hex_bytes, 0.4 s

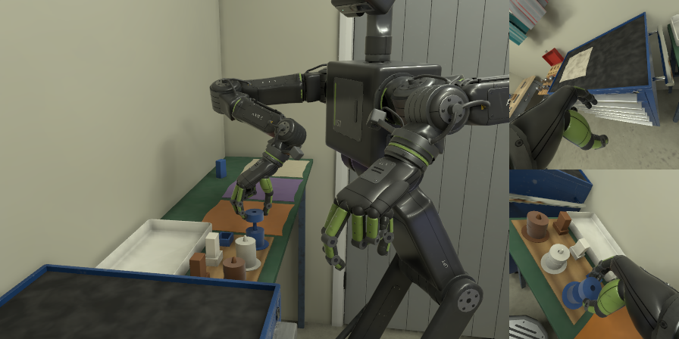R -12 435 1111, 0 100 0, -97 0 -25, 41, tips 15 18 124, 24 74 125, 7 74 125, -10 42 56, -22 42 51. L 141 295 592, -1 100 0, 91 1 42, 64, tips 15 -7 125, 24 -86 125, 6 -86 125, -10 -40 66, -22 -39 60. Base. Camera 532, -1 28 96, 100 2 0

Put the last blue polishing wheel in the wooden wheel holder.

8027FE87E800800800BA680080080080080080080080080080080080080080080080080080080080080054B800800800800800800800800800800800800800800800800800800
